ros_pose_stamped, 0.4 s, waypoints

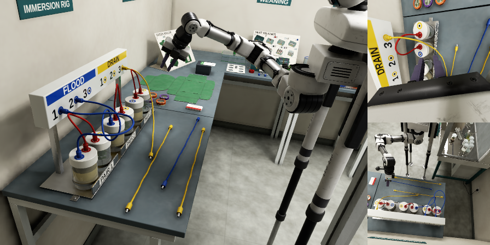R 793 -161 306, 45 -13 -88, -88 -27 -40, 23. Camera 484 960 668, 16 -86 -48, -97 -22 8
pose: {position: {x: 0.7933, y: -0.1615, z: 0.3063}, orientation: {x: -0.764, y: 0.599, z: -0.223, w: 0.088}}
gripper: {position: 0.0227}

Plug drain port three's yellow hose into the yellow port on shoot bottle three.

pose: {position: {x: 0.7127, y: -0.1290, z: 0.2842}, orientation: {x: -0.511, y: 0.842, z: -0.055, w: 0.164}}
